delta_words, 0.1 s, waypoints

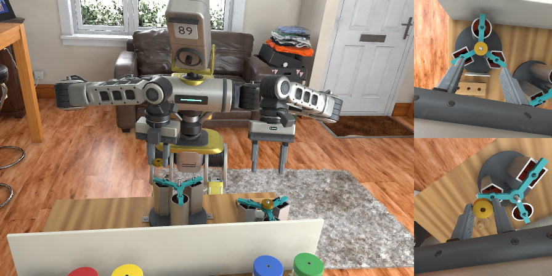R -108 496 812, 0 100 0, 99 0 -17, 31. L 186 457 741, -1 94 -34, -100 0 1, 60. Base. Camera 675, 3 45 89, 100 -6 0

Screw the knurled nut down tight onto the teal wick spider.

R right 44 down 7 near 21 ccw 42 close 31 L right 0 tipaway 0 open 1 B500500500
